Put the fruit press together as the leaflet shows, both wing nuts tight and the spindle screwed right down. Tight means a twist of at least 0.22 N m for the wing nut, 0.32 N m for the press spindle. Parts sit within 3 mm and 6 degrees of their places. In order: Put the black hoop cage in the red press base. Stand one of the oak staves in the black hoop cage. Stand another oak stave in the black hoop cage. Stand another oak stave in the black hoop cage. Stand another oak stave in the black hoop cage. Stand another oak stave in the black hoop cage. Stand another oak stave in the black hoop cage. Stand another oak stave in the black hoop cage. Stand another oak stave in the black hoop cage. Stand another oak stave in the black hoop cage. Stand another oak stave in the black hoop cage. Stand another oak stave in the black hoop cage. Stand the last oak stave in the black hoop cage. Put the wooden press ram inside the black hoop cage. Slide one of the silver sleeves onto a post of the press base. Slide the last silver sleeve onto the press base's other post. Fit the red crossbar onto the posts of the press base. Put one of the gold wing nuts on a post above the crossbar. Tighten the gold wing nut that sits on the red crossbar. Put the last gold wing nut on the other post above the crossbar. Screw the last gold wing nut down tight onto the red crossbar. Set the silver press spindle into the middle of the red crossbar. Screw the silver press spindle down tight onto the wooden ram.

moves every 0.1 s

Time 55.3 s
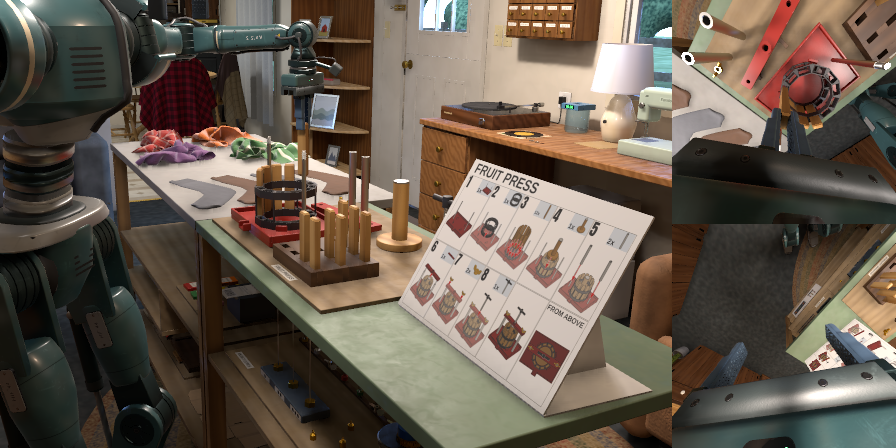C515 R451499489500600500525500597110e384459458 L482565693500600501443501418011e407514702

L499520499
L500525500
L500531500
L500533500e502503499
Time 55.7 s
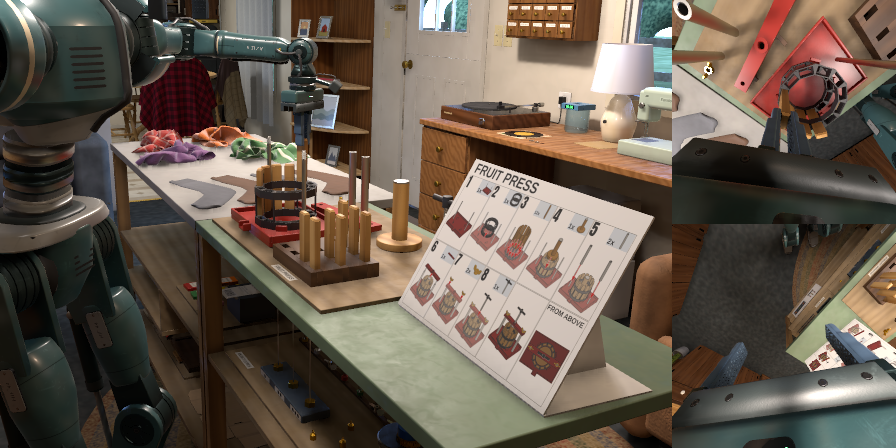C515 R451499489500600500525500597110e384459458 L481576693499600500443499418011e408514702

L500532500
L500527499
L500522499
L500515500
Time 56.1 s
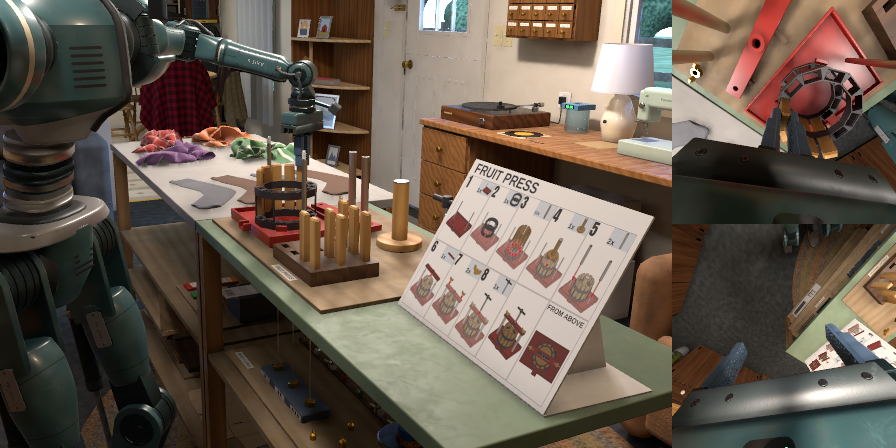C515 R451499489500600499525500597110e384459458 L481588693499600500443500418011e410514702

L500509500
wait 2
L501500499
hold
L500500500500499500513
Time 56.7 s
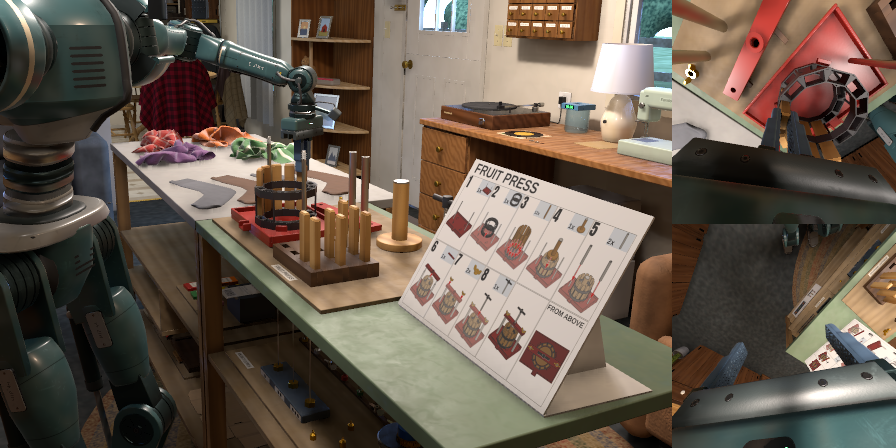C515 R451499489500600500525500597110e384459458 L481590693499600500443500418011e410514702

hold
L500500500500500500500
hold
L500498500
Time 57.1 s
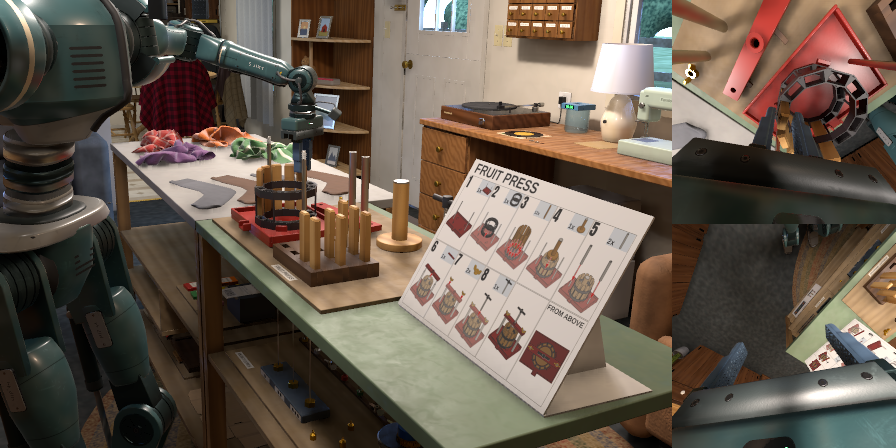C515 R451499489500600500525500597110e384459458 L481590693499600500443500418024e410514702

L500490500
L501479499500501500506
L503465495500504500500
L507459489500507500500
